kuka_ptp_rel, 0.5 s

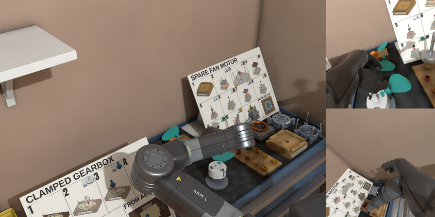R joints 20 111 50 133 -92 92 -40, 330 -308 376, 83 35 -43, 38 -92 -1, 96, tips 15 -12 123, 21 106 124, 4 106 125, -13 107 122, -28 104 102. L joints 119 38 -102 122 58 -85 119, 500 108 106, 31 -20 -93, -87 -45 -19, 20, tips 15 -22 125, 15 -71 125, 7 -43 73, -10 -41 66, -21 -40 59. Torso joints 262. Base. Camera -369 597 886, 80 -28 -53, -35 -94 -3

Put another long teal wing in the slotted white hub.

L: PTP_REL {A1 -0.11, A2 3.88, A3 -1.85, A4 -3.12, A5 -2.11, A6 12.92, A7 -23.12}
L: GRIP(20.3)
L: SET_middle({middle_x -1.0, middle_y 0.1, middle_z 0.8})
